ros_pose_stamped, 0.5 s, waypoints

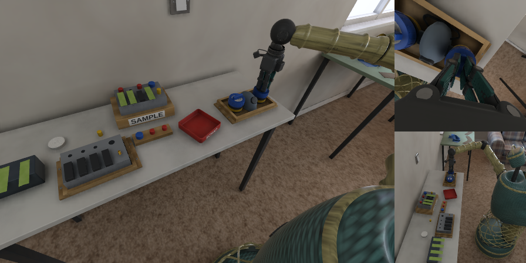R 679 -365 94, 0 1 -100, 20 -98 -1, 11. Base. Camera 189 288 568, 58 -37 -73, -49 -87 5
pose: {position: {x: 0.6791, y: -0.3653, z: 0.0937}, orientation: {x: -0.995, y: -0.103, z: -0.003, w: 0.003}}
gripper: {position: 0.0113}
base: {forward: 0.0000, left: 0.0000, turn_left: 0.000}

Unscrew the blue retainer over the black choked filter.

pose: {position: {x: 0.6789, y: -0.3658, z: 0.0936}, orientation: {x: -0.817, y: -0.577, z: -0.004, w: 0.001}}
gripper: {position: 0.0004}
base: {forward: 0.0003, left: 0.0000, turn_left: 0.000}
